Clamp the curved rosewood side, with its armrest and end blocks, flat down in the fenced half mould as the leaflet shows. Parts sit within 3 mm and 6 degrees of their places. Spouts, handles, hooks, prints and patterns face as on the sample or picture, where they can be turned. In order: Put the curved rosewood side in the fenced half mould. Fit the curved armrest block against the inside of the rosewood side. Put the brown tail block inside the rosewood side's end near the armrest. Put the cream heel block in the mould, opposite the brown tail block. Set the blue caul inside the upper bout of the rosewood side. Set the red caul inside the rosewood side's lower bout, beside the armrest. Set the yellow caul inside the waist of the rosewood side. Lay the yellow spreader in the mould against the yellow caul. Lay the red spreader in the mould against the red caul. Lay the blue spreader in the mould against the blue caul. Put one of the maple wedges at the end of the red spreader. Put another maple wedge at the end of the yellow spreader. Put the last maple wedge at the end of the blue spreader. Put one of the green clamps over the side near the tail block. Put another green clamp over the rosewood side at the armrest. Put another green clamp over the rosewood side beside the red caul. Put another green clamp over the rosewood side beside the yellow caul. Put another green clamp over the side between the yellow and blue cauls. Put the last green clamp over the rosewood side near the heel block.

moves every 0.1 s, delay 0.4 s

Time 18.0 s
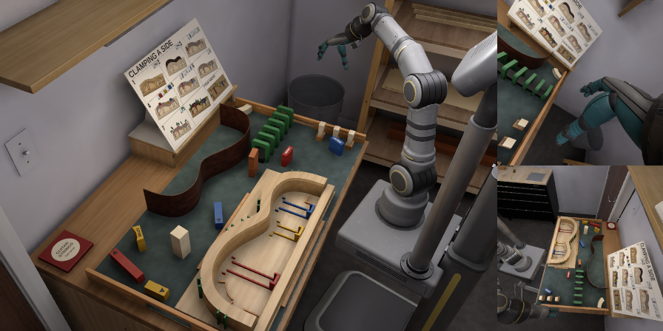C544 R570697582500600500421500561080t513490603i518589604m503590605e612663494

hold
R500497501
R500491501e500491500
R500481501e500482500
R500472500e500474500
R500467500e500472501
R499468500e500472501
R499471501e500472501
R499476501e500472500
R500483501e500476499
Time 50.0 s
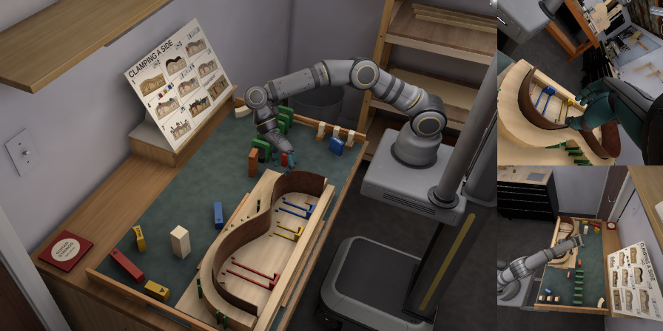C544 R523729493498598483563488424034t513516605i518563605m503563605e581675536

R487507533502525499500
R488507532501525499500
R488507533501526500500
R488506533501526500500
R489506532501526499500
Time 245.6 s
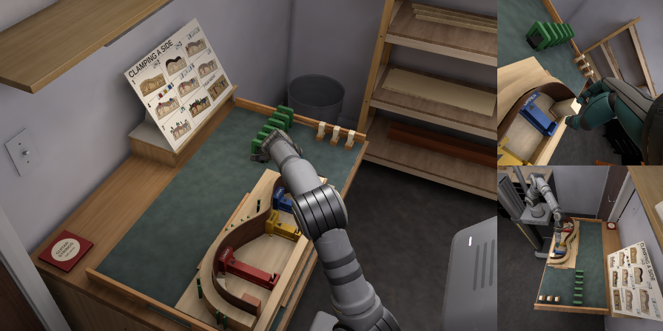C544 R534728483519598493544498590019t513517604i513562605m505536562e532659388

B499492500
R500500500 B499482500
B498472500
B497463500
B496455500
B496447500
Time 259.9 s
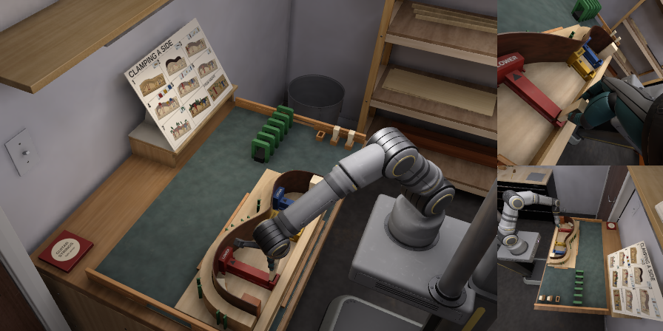C544 R516747420492599485544517588009t512524604i513554605m505538553e574660430

R499505497
R500506499
R500507500
hold
hold
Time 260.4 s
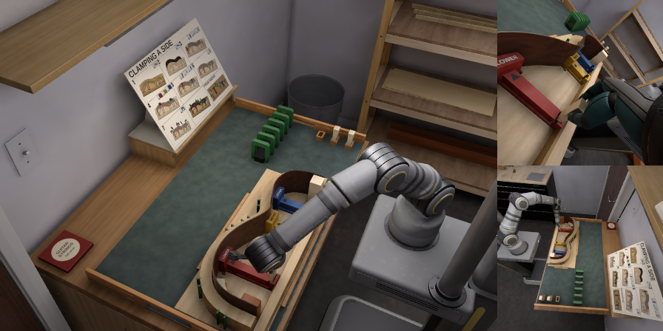C544 R515747418500600501544499590009t512524604i513554605m505538553e569668424

hold
R501509501t503525491i504474489
R501514500t505534484i507466481
R501517500t505535483i506465480
R500518500t506536481i506465479
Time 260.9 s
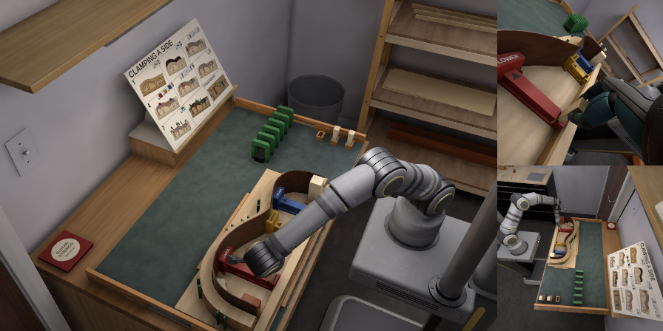C544 R515748418500600502544498590009t512524604i513554605m505538553e569668424

R500519500t505536481
R500518500
R500516500
hold
R500511500
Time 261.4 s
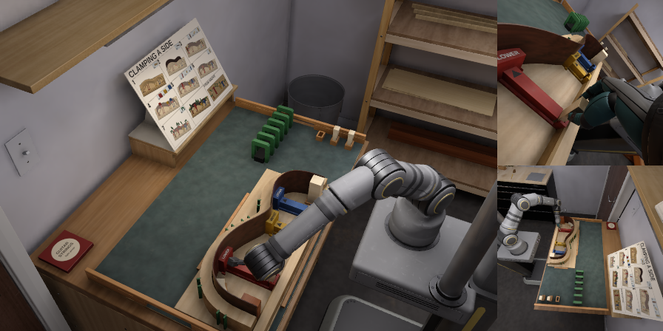C544 R515751418500600502544498590009t513524604i513554605m506538553e568670423

R500510500
hold
hold
hold
R500511500
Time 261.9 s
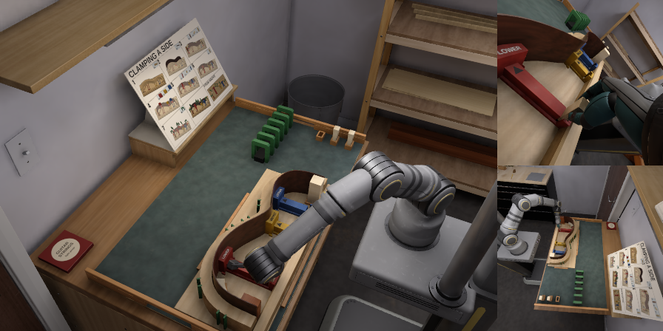C544 R515753417500600502544498590009t512524604i513554605m506538553e568671423

R500512500499501499500
R500513500
R500512500
R500511500
hold
hold
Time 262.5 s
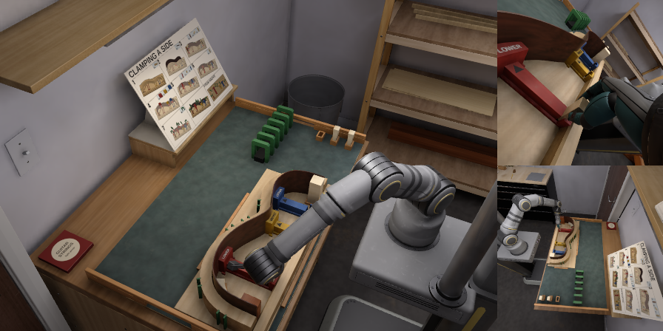C544 R515754417501600502545498589009t512524604i513554605m506538553e567671423

hold
R500504501t502520493i503480492
R500500502t499500500i500499500
Rt500499500i500501500
R501500502t500499500i500501500
Rt501499500i501502500
Rt501498500i501502500
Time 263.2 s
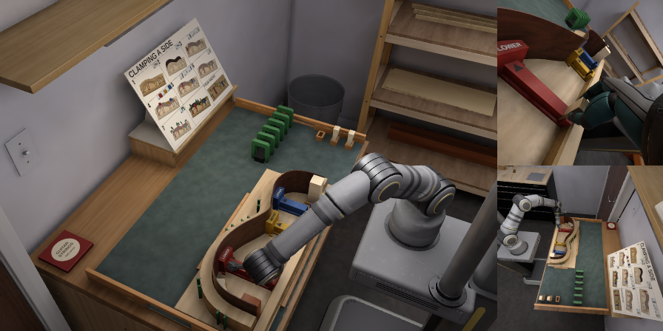C544 R515755417501600502545498589010t512524604i513555605m506538553e567671423

Rt500495500i500506500m500500502
R500499501t501495500i500504500m500499507
Rt500496500m500498507
Rt500499500m500500504
R500496501m500500504
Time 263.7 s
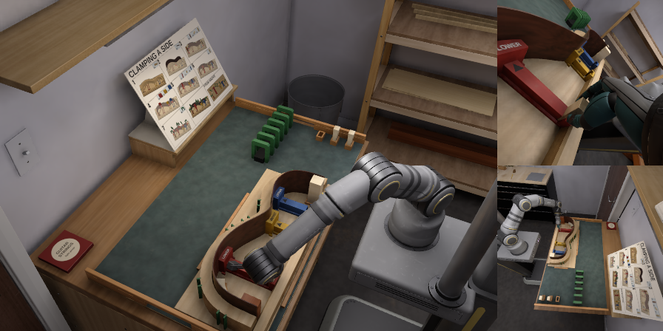C544 R515755418501600502545498589016t512520604i513558605m505538553e567671423

R500491501m500500505
R500482501
R500472502t500497500i499504500m500500501
R501461505
R502453510
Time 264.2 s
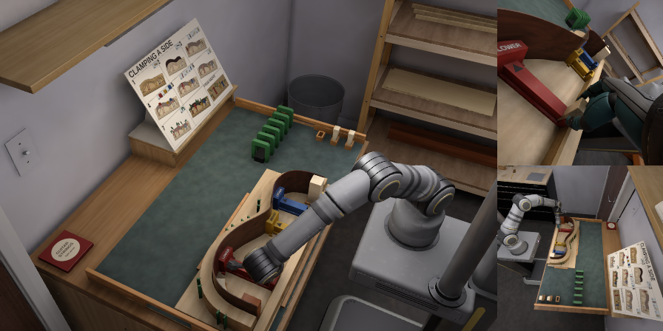C544 R515754418501600501545498589019t513517604i513561605m505536562e567670423

R504452521i500501500
R507456533
R510464547
R513473557
R515483564
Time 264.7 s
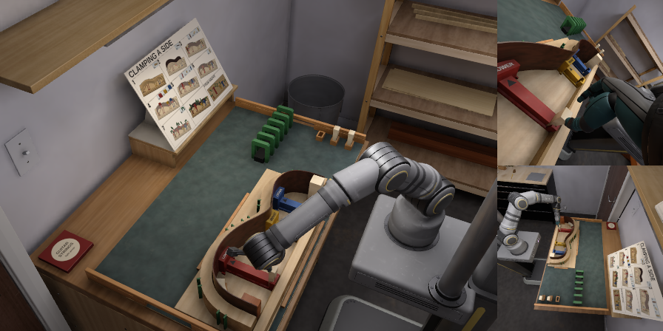C544 R516738420501600501545498589024t512514604i512565605m505536563e572664426

R517490568
R518497569
R519501569
R521505568
R522507568
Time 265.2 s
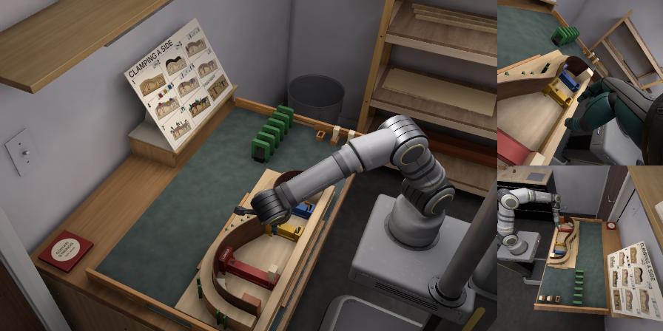C544 R521728442501600501545499589024t512514604i513565605m505536563e582653436

R523509567
R523510567
R524511566
R525511566
R526510565500500501500
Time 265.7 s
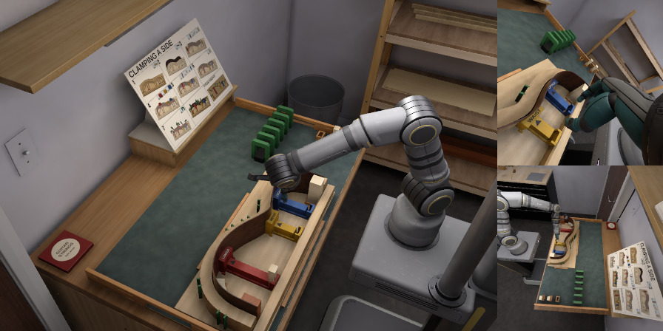C544 R529729470501600501545499589024t512514604i513565605m505536563e590648445

R527510565
R528510564
R529511564500500500500
R530511563
R531511563
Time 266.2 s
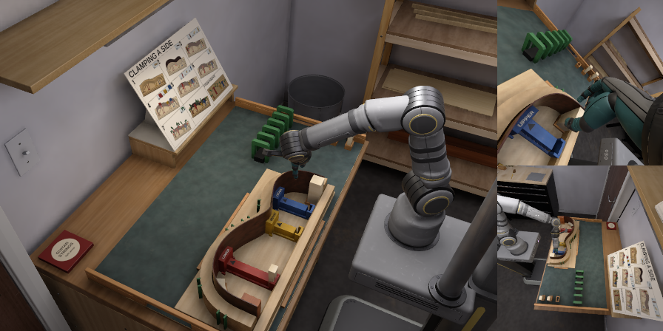C544 R540734497501600501545499589024t512514604i513565605m505536563e594647451

R532511562
R533511562
R534510562
R535510561
R536510561
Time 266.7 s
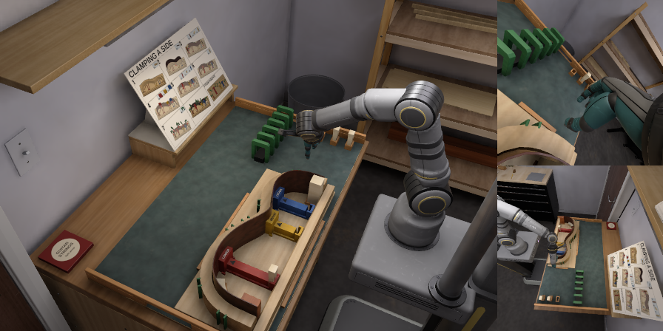C544 R552739522501600500545500589024t512514604i513565605m505536563e592648456

R536511560
R535510557500501501500
R533509553
R529508545
R524506537
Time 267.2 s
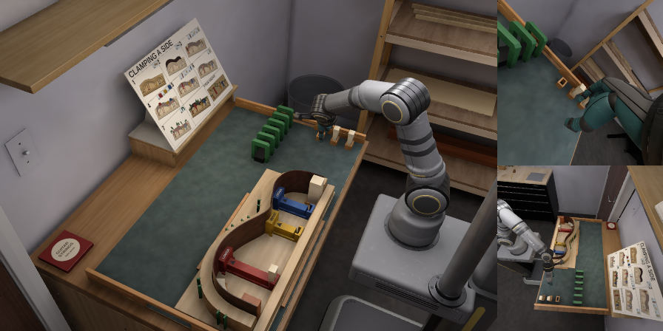C544 R566743547501600500545500589024t512514604i513565605m505536563e587652465

R517504525
R511502516
R506501509
hold
hold
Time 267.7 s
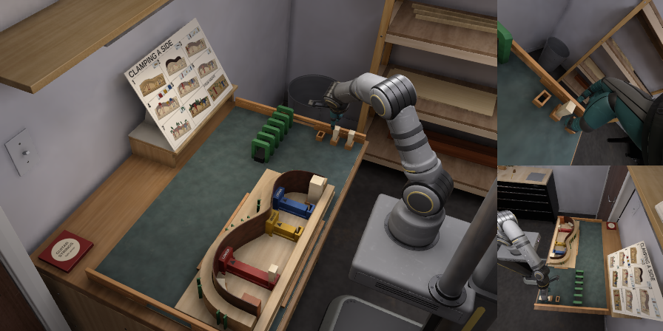C544 R578746565500600500546500589024t512514604i513565605m505536563e585657477

hold
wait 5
R499501500
hold
hold
R500500500
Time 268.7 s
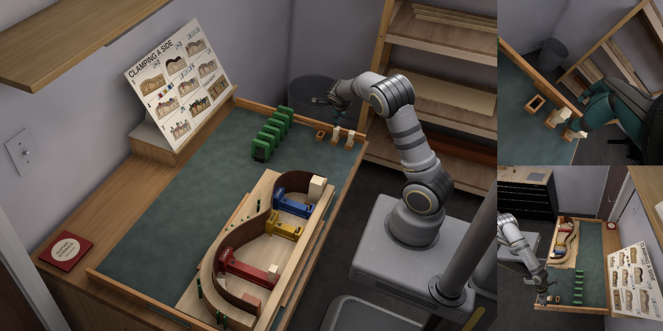C544 R580747567500600500546500589024t512514604i513565605m505536563e586658478

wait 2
R500502500t500501500i500499500
R500506500t501505500i501495500m500500499
R500514499t500502500i500498500m499500500
R499520499t500503500i500497500
R499525499t500507499i500493499m500500498
R500525500t500501500i500498500m501500500
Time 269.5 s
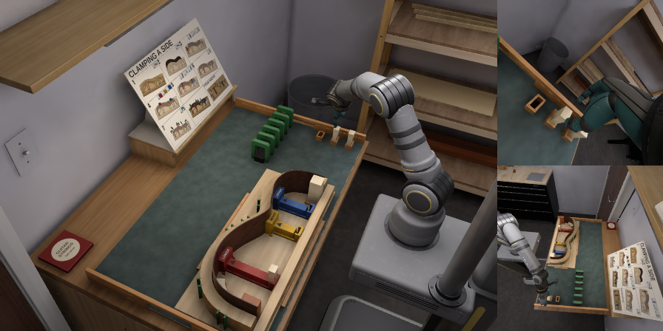C544 R579747567500600500546500589023t512514604i513564605m505536563e585658479

R500521500i500501500
R500514500t500497501m500500501
R500508500
hold
hold
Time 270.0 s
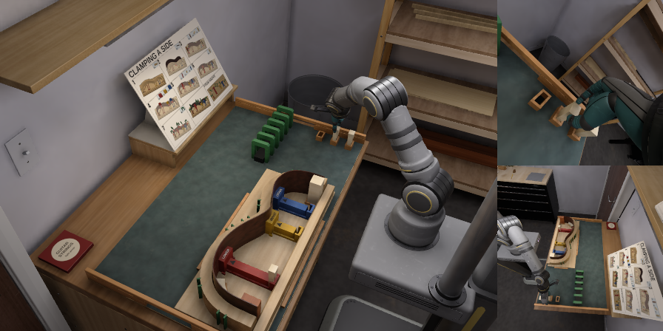C544 R579756567500600500546500589015t513520604i513558605m505536561e581662481

hold
Rt500506500i500496500
hold
Rt500506500i500496500
Rt500505500i500496500
Rt500505500i500496500
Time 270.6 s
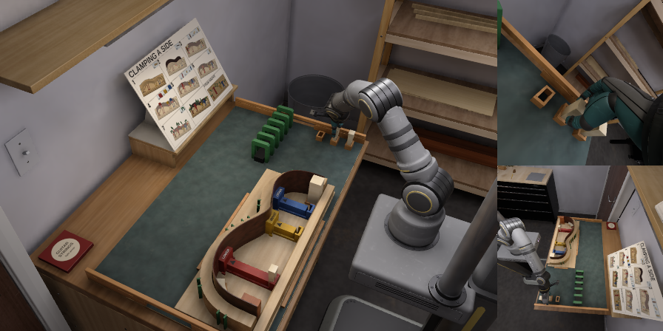C544 R579759567500600500546500589019t513517605i513561605m505536562e580663482

Rt500502499i500497499
Rt501507498i501493498m500500499
Rt501511496i502489496m500500497
Rt501512496
Ri501489497m500500497
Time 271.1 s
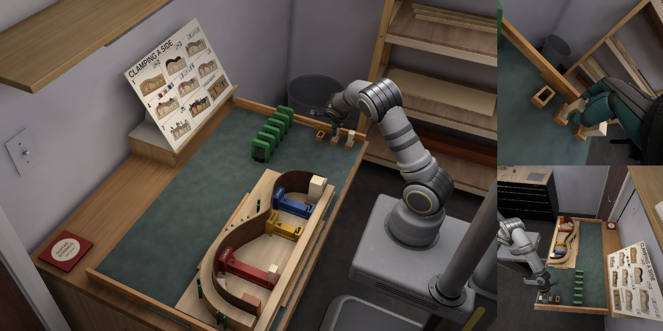C544 R579758567500600500546500589010t513523605i513557606m505536562e580663482

Rm500500497
hold
Rt501511497m500500497
hold
Rt501513496i502486496m500500497
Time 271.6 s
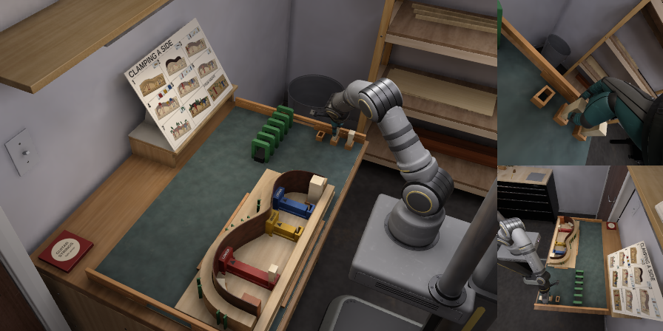C544 R579759567500600500546500589009t513525604i513556605m505536558e580663482

R500496500t502520493i504479493
R500491500t502521492m500501498
R500481500i503479492
R498473500i500479492m500501499
R493466498
R486464494
